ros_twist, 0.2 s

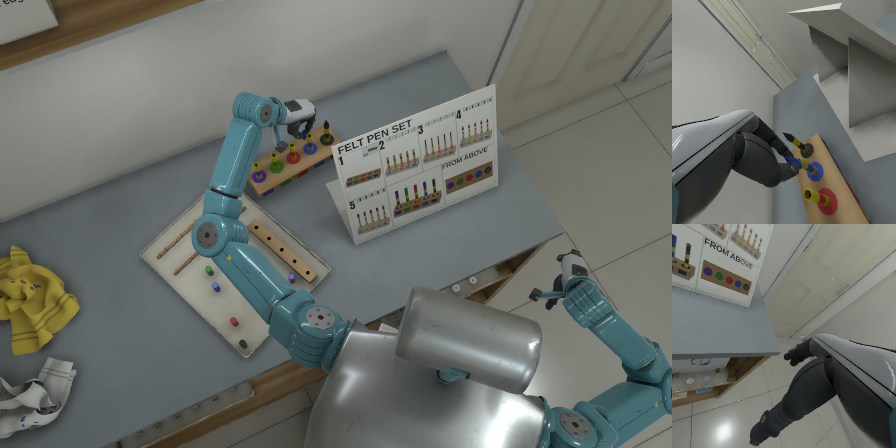R 464 -193 137, 0 0 -100, 100 0 0, 96, tips 15 -12 123, 21 106 124, 4 106 125. L 583 488 157, 3 -3 -100, -91 41 -4, 0, tips 15 -35 124, 17 -55 126, 6 -45 62. Base. Camera -74 121 1384, 35 15 -93, 40 -92 0

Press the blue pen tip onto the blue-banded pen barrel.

right_twist: {linear: {x: 0.000, y: 0.000, z: 0.000}, angular: {x: 0.00, y: 0.00, z: 0.00}}
right_gripper: {position: 0.096}
right_thumb: {thumb_x: 0.000, thumb_y: 0.000, thumb_z: 0.000}
right_index: {index_x: 0.000, index_y: 0.000, index_z: 0.000}
right_middle: {middle_x: 0.000, middle_y: 0.000, middle_z: 0.000}
left_twist: {linear: {x: 0.065, y: -0.018, z: -0.036}, angular: {x: -0.01, y: 0.00, z: -0.02}}
left_gripper: {position: 0.000}
left_thumb: {thumb_x: 0.000, thumb_y: 0.000, thumb_z: 0.000}
left_index: {index_x: 0.000, index_y: 0.000, index_z: 0.000}
left_middle: {middle_x: 0.000, middle_y: 0.000, middle_z: 0.000}
cmd_vel: {linear: {x: 0.000, y: 0.000}, angular: {z: 0.00}}
